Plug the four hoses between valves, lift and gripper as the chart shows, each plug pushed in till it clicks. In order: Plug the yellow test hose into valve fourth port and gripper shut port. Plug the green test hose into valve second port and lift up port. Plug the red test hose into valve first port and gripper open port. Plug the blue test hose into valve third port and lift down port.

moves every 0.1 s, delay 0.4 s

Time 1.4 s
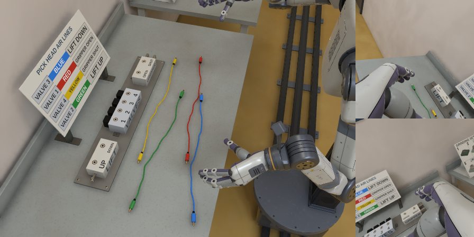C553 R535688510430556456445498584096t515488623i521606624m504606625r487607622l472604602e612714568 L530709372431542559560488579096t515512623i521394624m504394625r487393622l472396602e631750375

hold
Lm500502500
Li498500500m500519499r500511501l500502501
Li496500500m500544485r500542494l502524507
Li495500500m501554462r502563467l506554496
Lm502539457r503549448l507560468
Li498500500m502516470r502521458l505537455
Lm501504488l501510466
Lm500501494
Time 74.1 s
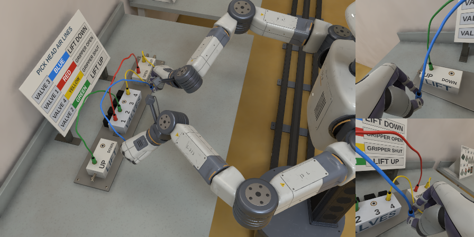C553 R480747473458590506466478592001t515536624i516560625m507545563r490543556l478542551e560697511 L465747402476593528585506553001t516464624i516441626m507455563r490457556l478459551e551702336

R476504498489510512500t501508498i501492498 L471505520511495504500t502483494i503518493
R472506498493507508500e495509476 L471507519507497502500t502482493i504520492e490507531
R469509499497503504500t501509497i501491497e494508472 L473508516i503520493e491504532
R472509500499501502500t502510497i502489496 L478509512e493504529
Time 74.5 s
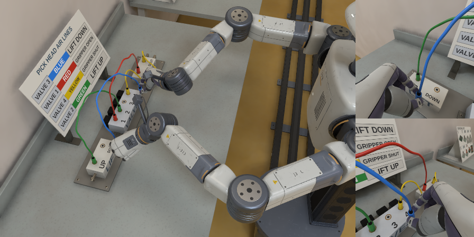C553 R470748472442582499484489598002t515536624i516560626m507545563r490543556l478542551e558702507 L453748410466582546579499561001t516464624i516441626m507455563r490457556l478459551e548708342

R480509501t502512496i502488496 L484508508e496504522
R490505501t502514495i502486495 L492504504
Rt502516494i503485494 Lt501487496i503515495
Rt501510497i501490497 Lt500492498i502510497
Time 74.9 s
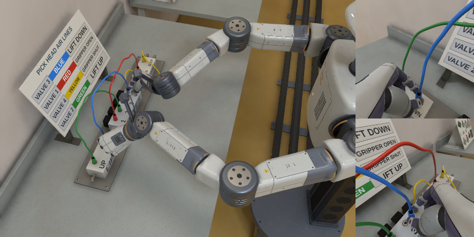C553 R457751471435576497493497600001t515536624i516560626m507545563r490543556l478542551e556707495 L441751418463577551577495563001t516464624i515441626m507455563r490457556l478459551e543712356

R500500500t501507498i501492498
Lt500490497r500500501
Rr500500501 Lt501490497m500500501
hold
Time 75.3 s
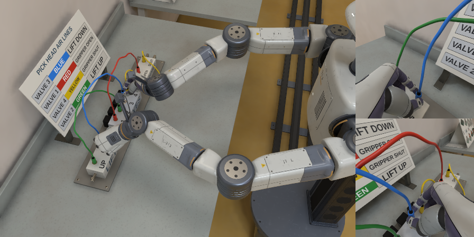C553 R454752471434575498493497600001t515536624i516560625m507545563r490543556l478542551e556708492 L439752419462577551577496563001t516464624i516441627m507455563r490457556l478459551e543712359

hold
R500502499501500500500 L500502500499500501500
R500505499502500500500 L499505499498500502500
R500507499502500500500 L499508499
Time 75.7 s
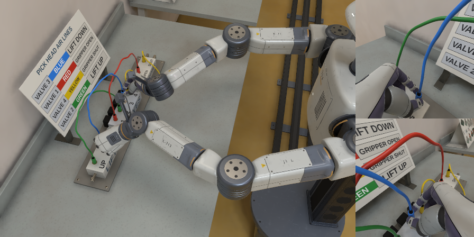C553 R454752471434575498493497600002t515536624i515560626m507545563r490543556l478542551e556708492 L439752419462577551577496563002t515465625i516441627m507455563r490457556l478459551e543712359

R500507500 L500507500499500501500
R500506500501500500500 L500506500
R500505500 L500505500
R500505500 L500506500
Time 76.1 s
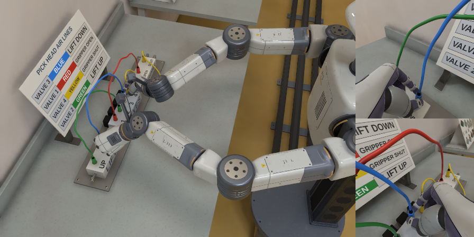C553 R454753471434575499493495600002t515536624i515560626m507545563r490543557l478542551e556709491 L439753419461577550577498563002t515465625i516441627m507455564r490457557l478459551e543712359

R500506500 L500506500
R500507500 L500507500
R500507500 L500507500
Lt501489496i501511496l500500501
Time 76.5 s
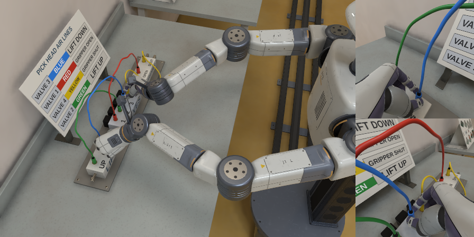C553 R454756471434575500493494600002t515536624i515560626m507545563r490543557l478542551e556711490 L439756419461578549577499563002t515465625i516441627m507455564r490457557l478459551e543714360

Rt500508498i502491497m500500501 L500505500500500500500t501488496i502513496
Rt500510497i502489496 Lt501486496i502515495m500500499r500500499
R499503500t500512496i502487495m499500500r500500499 Lt501485495i503517494
Rt500514495i502486495m500500499 Lt501483494i503518493l501500499
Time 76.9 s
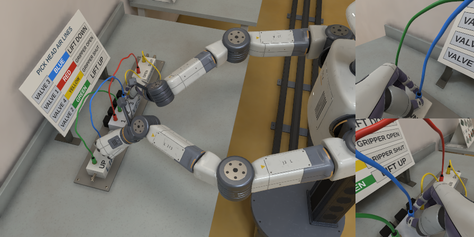C553 R454758471434575500493494600002t516536624i515560626m507545563r490543557l478542551e556712490 L439758419460577549577499563002t516465625i516441627m507455564r490457557l478459551e543715360

Rt500516495i502485495 Lt501481493i503520492
Rt501517494i503483494
Rt501520492i504479491 Lt502478491i503523490
R498504499t502530486i506470484m500500501e501507499 L500505501t503468484i506533483m500500501r499500501l500500501
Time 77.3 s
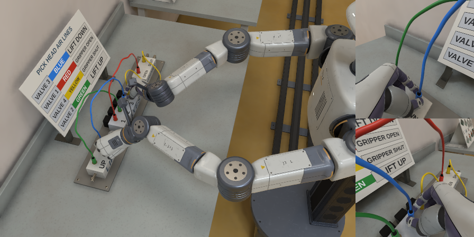C553 R454758471434575500493494600001t516536624i516559625m506545563r490543556l478542551e556712490 L439758419460577550577500563001t516464624i517441626m507455563r490457556l478459552e543715360

R498504499t503532484i505467482e500509497 L500506501t504465482i507535481r499500500
R498506500t503532484e501509498 L500508501t504466483
R498509501m500500499e500508497 L499511502m500500499l500500499
R498512501t505532484e501510498 L499514502
